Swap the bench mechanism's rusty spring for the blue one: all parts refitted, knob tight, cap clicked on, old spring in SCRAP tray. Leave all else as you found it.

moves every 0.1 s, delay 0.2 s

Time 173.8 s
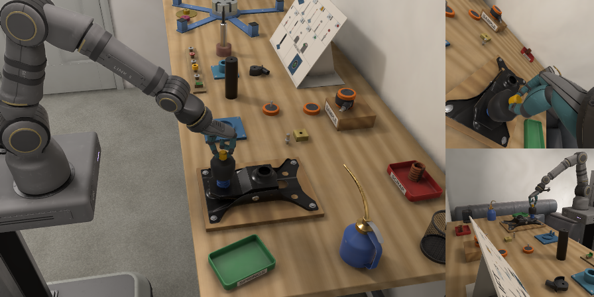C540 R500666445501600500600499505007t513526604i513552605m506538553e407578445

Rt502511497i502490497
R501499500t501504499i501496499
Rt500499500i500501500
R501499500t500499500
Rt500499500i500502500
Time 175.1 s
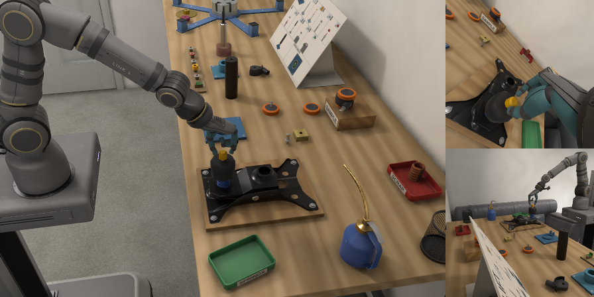C540 R500662446501600500600499505016t513519605i513559605m506536560e406578445

Rt500501500
Rt500504500i500497500
Rt500506500i500495500
Ri500494500
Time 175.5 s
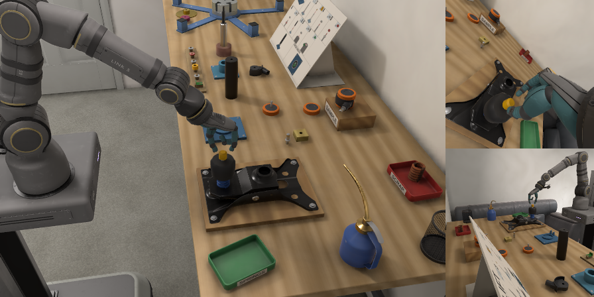C540 R501661445501600500600499505016t513519605i513559605m506536562e405578445

Rt500505500i500494500
Rt500505500i500494500
Rt500505500i501494500
Rt500505500
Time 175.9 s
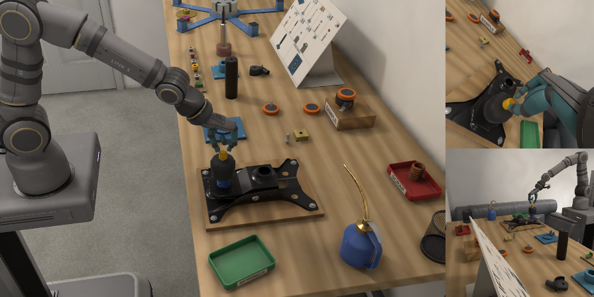C540 R501661445501600500600499505006t513526605i513552606m506536562e405578445

Rt500503499i500496499
Rt501507498i501492498m500500499
Rt500502500i500499500m500500501
Ri500502501
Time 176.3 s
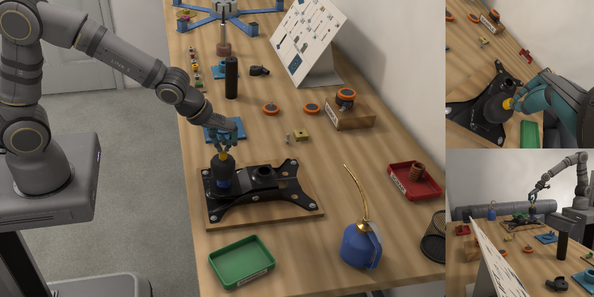C540 R501661445501600500600499505000t513531604i514546605m506536562e405578445

hold
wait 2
R500503500
R500506500
R500508500
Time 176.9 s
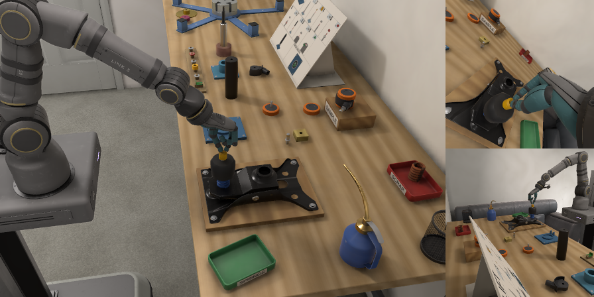C540 R501661445501600500600499505000t513532605i514546606m506536563e405578445

R500509500
R500512500500500501500
R501513500
R501513500i499500499
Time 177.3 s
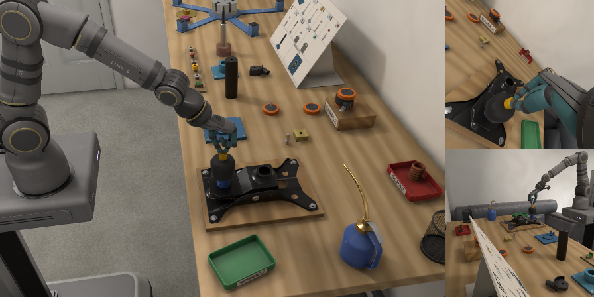C540 R500662445501600500600499505000t513532605i514546606m506536563e405578445

R501513500500500501500
hold
hold
hold
R501508500t501505499i501496499m500500499
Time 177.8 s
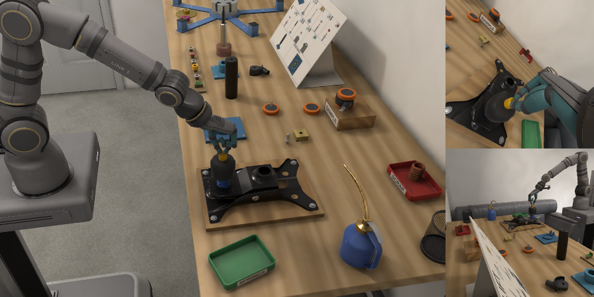C540 R500662445501600501600499504000t513531604i513547605m506536563e406578445

R501504500t501507498i501494498m500500498
R501499500m500500497
R501496500
R500496500t500502499i500501500m500500499
Rt500491500i499510501m500500501
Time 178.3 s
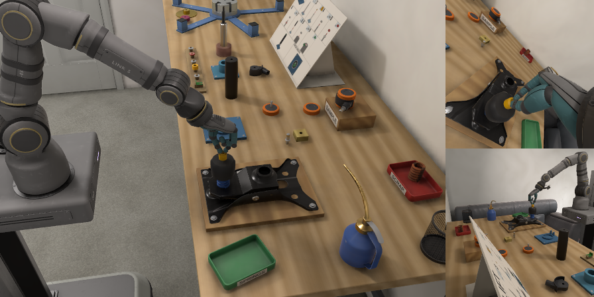C540 R500662445500600500600500505000t513533604i514545604m506537560e406578445

Rt500484501i499516501m500500502
hold
hold
hold
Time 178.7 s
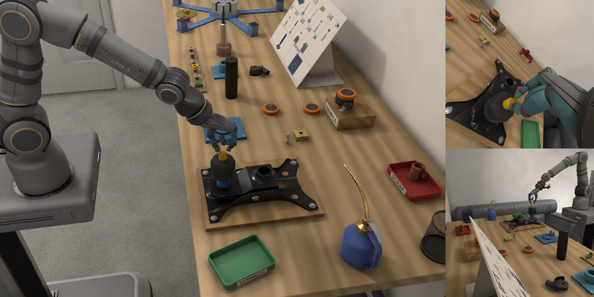C540 R500661446500600500600500504010t513524604i513556605m506536561e405578445

hold
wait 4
R501505500
R501510499t500504500i500498500
R501514499t500507500i500496500
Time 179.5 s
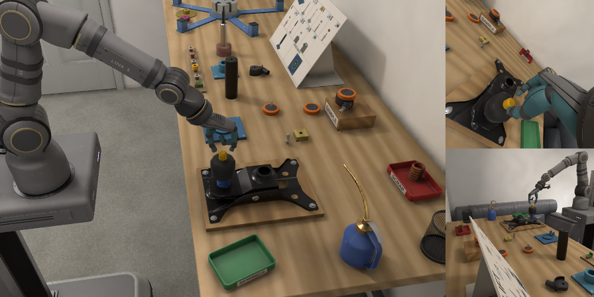C540 R500661446500600500600500504018t513518605i513560605m506537562e405578445

R501513499i500496500
R500508500t500505500i500495500
Rt500500499i500495500
Ri500495500
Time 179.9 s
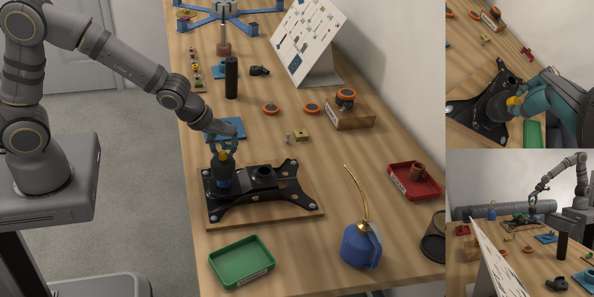C540 R500665446500600500600500505012t513523605i513557605m506537562e407578445

Ri500495500
Rt500504499i500497499
Rt501512497i502490496m500500499
Rt502520494i503483493m500500497
Rt502521493i503481492
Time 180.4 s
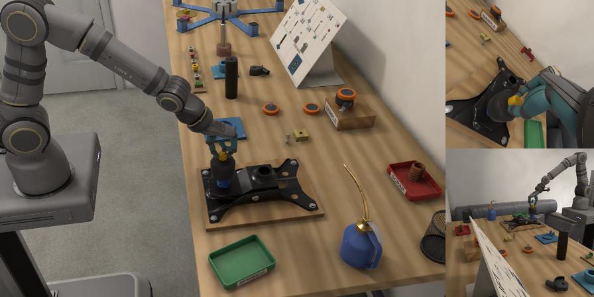C540 R500666445500600500600500504009t513522604i513552606m506537562e407579445

Rm500500497
Rm500500497
hold
Rm500500497
hold
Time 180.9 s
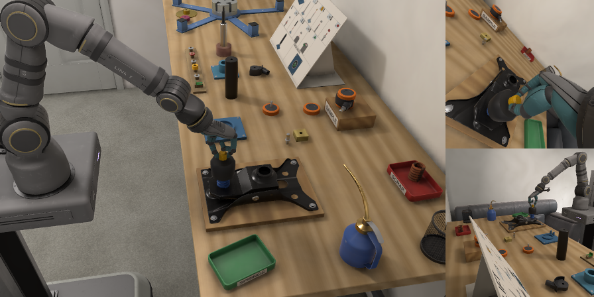C540 R500666445500600500600500504006t513525604i513551605m506537557e407579445

hold
Rm500500498
hold
hold
R501497500m500501499
R501496500
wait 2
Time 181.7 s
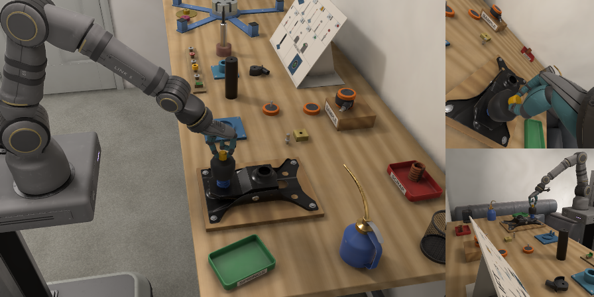C540 R500666445500600500600500504007t513525604i513551605m506537553e407579445

R501498500t501516495i502486495
R501499500t500505499i501495499
Rt500499500i500501500
Rt500499500i500501500
Rt500499500i500502500
R500498499t500502500i500499500
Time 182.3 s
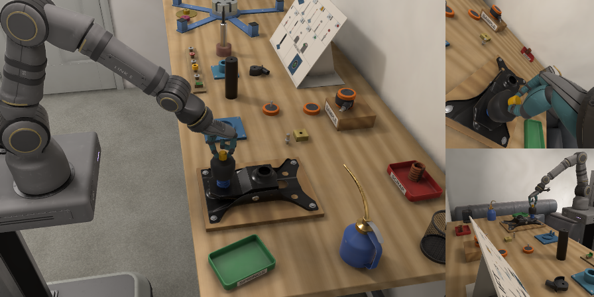C540 R500666446500600500600500504009t513523605i513552605m506538553e407579445

R500490499t501499500i500502500
R500479499t501492499i500509500m500499503
R499465499t500485499i500516500m500498504
R497456499i500515500m499500505
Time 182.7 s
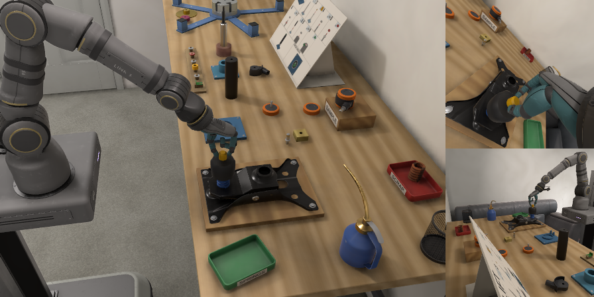C540 R500665446500600500600500504012t513522605i513554605m506538553e407578445

R492452499t500493500i500509500m499500505
R489453498m500500505
R488460499
R490470499m500500502
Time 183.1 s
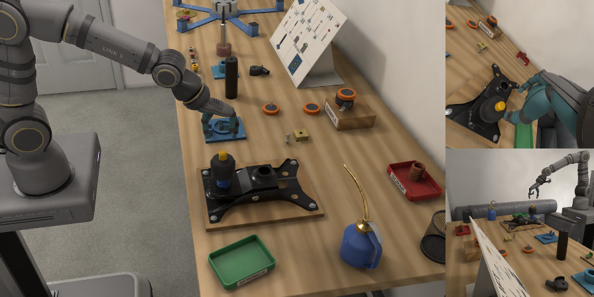C540 R499648445501600500600499505033t513508604i513570605m505537559e400576443

R494483500
hold
hold
hold
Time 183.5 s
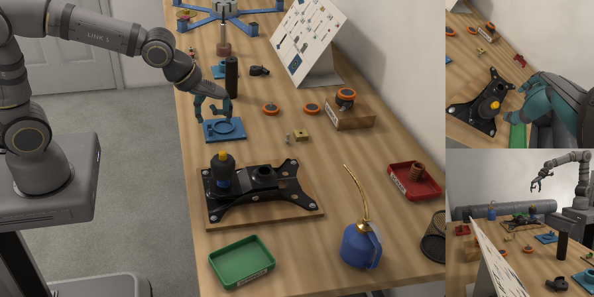C540 R495638445501600500600499504033t513508604i513571605m505536562e393575439

hold
R501500499
hold
hold
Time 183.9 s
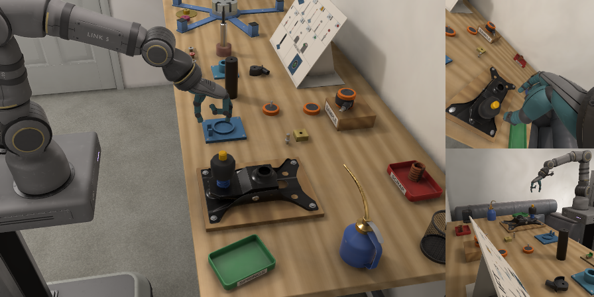C540 R495638445500600500600500504033t513508604i513571605m505536562e392575439

hold
hold
hold
hold
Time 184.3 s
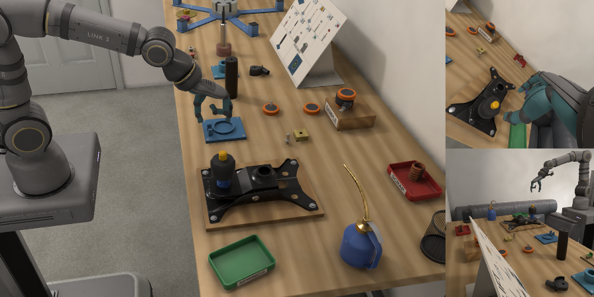C540 R495638445500600500600500504033t513508604i513571605m505536562e393575439

done
